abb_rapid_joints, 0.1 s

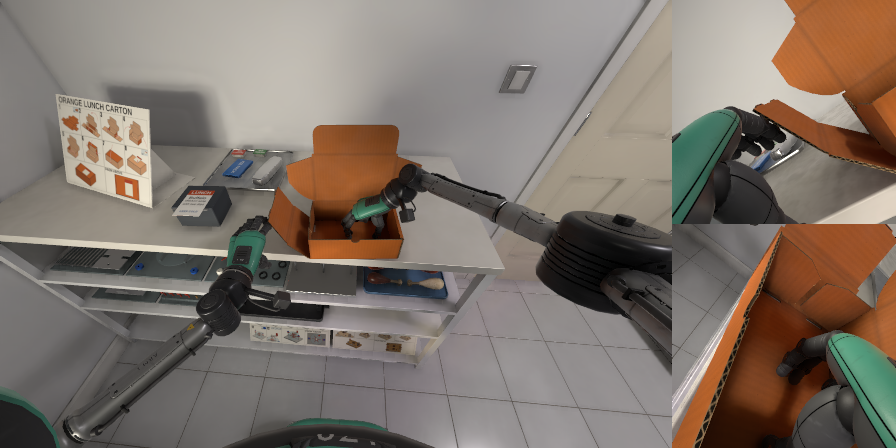R joints 72 20 -86 51 112 -56 -67, 569 -43 917, 2 0 -100, 10 99 0, 55, tips 10 13 124, 23 84 125, 6 83 125, -10 41 64, -21 39 58. L joints -10 40 -25 119 -48 -37 81, 482 198 962, 71 -2 -71, -71 -1 -71, 90, tips 15 6 125, 21 -99 126, 4 -99 125, -12 -100 122, -28 -100 105. Torso joints 365. Base. Head 3 43. Camera 92 6 1426, 71 4 -70, 6 -100 0
T_ROB_R: MoveAbsJ [71.9,19.9,-86.2,50.9,111.9,-56.0,-67.1], vmax, fine, tool0;
T_ROB_R: g_MoveTo 55.2;
T_ROB_R: Set_thumb [9.7,13.2,123.9];
T_ROB_R: Set_index [23.2,83.5,125.1];
T_ROB_R: Set_middle [6.4,83.3,124.9];
T_ROB_R: Set_ring [-9.6,40.7,64.5];
T_ROB_R: Set_little [-21.5,39.3,58.4];
T_ROB_L: MoveAbsJ [-9.6,39.6,-24.7,119.4,-47.8,-36.7,81.0], vmax, fine, tool0;
T_ROB_L: g_MoveTo 90.0;
T_ROB_L: Set_thumb [15.0,5.9,124.6];
T_ROB_L: Set_index [20.7,-98.9,125.8];
T_ROB_L: Set_middle [4.0,-99.3,125.4];
T_ROB_L: Set_ring [-12.4,-99.9,121.8];
T_ROB_L: Set_little [-28.1,-99.6,104.9];
Set_torso [365.0];
Set_base [0.0,0.0,0.0];
Set_head [3.3,43.1];

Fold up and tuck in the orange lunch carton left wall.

T_ROB_R: MoveAbsJ [70.9,19.7,-86.0,50.0,112.3,-55.9,-68.1], vmax, fine, tool0;
T_ROB_R: g_MoveTo 58.1;
T_ROB_R: Set_thumb [15.5,10.2,124.7];
T_ROB_R: Set_index [23.6,83.1,125.5];
T_ROB_R: Set_middle [6.4,83.3,125.1];
T_ROB_R: Set_ring [-9.6,40.6,64.5];
T_ROB_R: Set_little [-21.3,39.4,58.5];
T_ROB_L: MoveAbsJ [-5.4,42.9,-26.9,123.6,-35.8,-41.9,72.8], vmax, fine, tool0;
T_ROB_L: g_MoveTo 90.3;
T_ROB_L: Set_thumb [15.2,6.0,124.6];
T_ROB_L: Set_index [21.7,-99.9,124.8];
T_ROB_L: Set_middle [4.1,-99.4,125.4];
T_ROB_L: Set_ring [-12.5,-99.7,121.8];
T_ROB_L: Set_little [-28.1,-99.8,105.1];
Set_base [-0.1,0.0,0.0];
